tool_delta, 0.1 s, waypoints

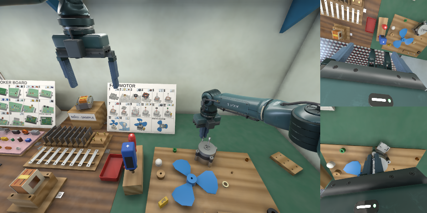R 210 472 477, 1 100 0, 98 -1 20, 8. L -183 147 350, 0 100 0, 100 0 -5, 110. Base. Camera 587, 0 54 84, 100 0 0

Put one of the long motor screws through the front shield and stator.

R500500501500500501492 B499500500
